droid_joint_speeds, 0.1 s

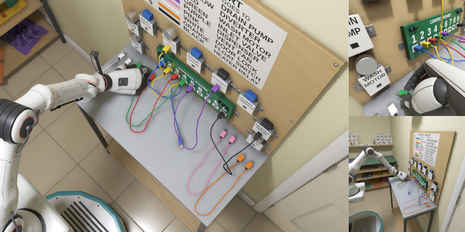R joints -22 43 100 75 -33 27, 803 220 19, 57 43 -70, 58 -81 -3, 0, tips 22 63 174, 23 97 177, 9 64 89, -15 61 80, -31 59 73. Torso joints 493. Base. Camera 362 -459 1368, 27 27 -92, 69 -72 -1

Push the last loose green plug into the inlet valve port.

[-0.06, -0.24, 0.15, 0.31, -0.09, -0.19, 1.00, -0.001, 0.012, -0.010, -0.002, -0.010, -0.009, 0.000, 0.000, 0.000, 0.000, 0.000, 0.000, 0.000, 0.000, 0.000, 0.000, 0.000, 0.000, 0.00]
